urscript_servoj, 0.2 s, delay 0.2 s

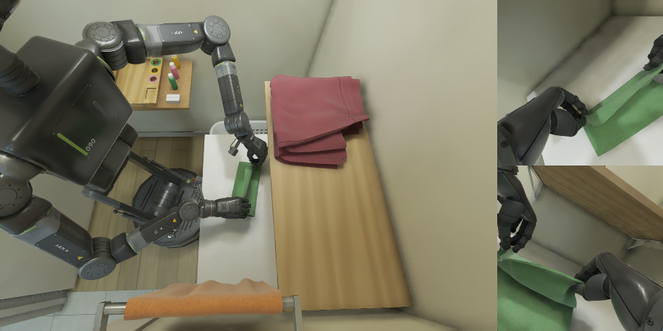R joints 19 19 -53 93 -30 -30 71, 498 14 100, 50 34 -80, 79 20 58, 0, tips 16 39 126, 23 51 126, 4 49 126, -13 47 122, -28 49 109. L joints 72 48 -105 101 40 -48 81, 474 195 92, -11 -14 -98, -99 -4 11, 0, tips 15 -45 123, 26 -58 126, 5 -46 121, -10 -43 56, -22 -42 51. Torso joints 384. Base. Camera 551 -192 987, -10 38 -92, 95 31 3
servoj([0.3338, 0.3382, -0.9292, 1.6254, -0.5195, -0.5309, 1.2336]) # right
rq_move(255) # right
set_thumb([0.016, 0.039, 0.126]) # right
set_index([0.023, 0.051, 0.126]) # right
set_middle([0.004, 0.049, 0.126]) # right
set_ring([-0.013, 0.047, 0.122]) # right
set_little([-0.028, 0.049, 0.109]) # right
servoj([1.2529, 0.8346, -1.8263, 1.7548, 0.6898, -0.8418, 1.4217]) # left
rq_move(255) # left
set_thumb([0.015, -0.045, 0.123]) # left
set_index([0.026, -0.058, 0.126]) # left
set_middle([0.005, -0.046, 0.121]) # left
set_ring([-0.010, -0.043, 0.056]) # left
set_little([-0.022, -0.042, 0.051]) # left
set_torso([0.384])
set_base([0.000, 0.000, 0.0000])

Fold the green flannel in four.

servoj([0.4890, 0.3104, -0.9869, 1.4859, -0.3733, -0.5191, 1.2153]) # right
set_thumb([0.019, 0.072, 0.110]) # right
set_index([0.019, 0.032, 0.118]) # right
set_middle([0.005, 0.040, 0.121]) # right
servoj([1.1981, 0.8233, -1.7793, 1.6823, 0.5076, -0.7666, 1.5024]) # left
set_thumb([0.018, -0.063, 0.113]) # left
set_index([0.021, -0.043, 0.120]) # left
set_middle([0.005, -0.044, 0.120]) # left
set_ring([-0.010, -0.044, 0.056]) # left
set_little([-0.021, -0.042, 0.051]) # left
